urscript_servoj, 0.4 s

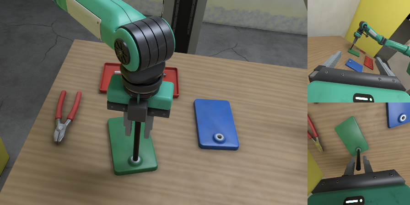R joints 77 21 -70 61 -109 97 43, 754 -173 124, 0 0 -100, 11 99 0, 26. L joints 34 28 2 84 -71 87 -42, 655 271 239, 19 -98 -7, -93 -20 32, 110. Torso joints 612. Camera 1148 -179 613, -69 5 -72, -1 100 8
servoj([1.3452, 0.3659, -1.2133, 1.0589, -1.8938, 1.6989, 0.7428]) # right
rq_move(194) # right
servoj([0.5892, 0.4913, 0.0272, 1.4740, -1.2362, 1.5121, -0.7284]) # left
rq_move(0) # left
set_torso([0.612])

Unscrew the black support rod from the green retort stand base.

servoj([1.3097, 0.3519, -1.1354, 1.0620, -1.9647, 1.7387, 1.6248]) # right
servoj([0.5900, 0.4913, 0.0271, 1.4742, -1.2362, 1.5121, -0.7275]) # left
